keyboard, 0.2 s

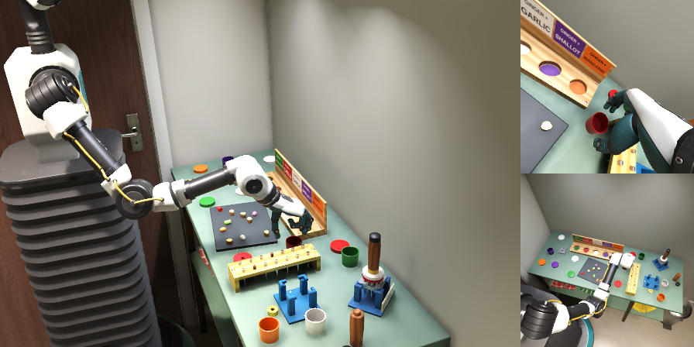R 38 804 1201, 0 100 0, 96 0 29, 60, tips 15 9 125, 24 84 125, 6 85 125, -10 40 66, -22 39 60. Base. Camera 873, -3 46 89, 100 6 0

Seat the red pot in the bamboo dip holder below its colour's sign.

> d7 f4 w1 q6
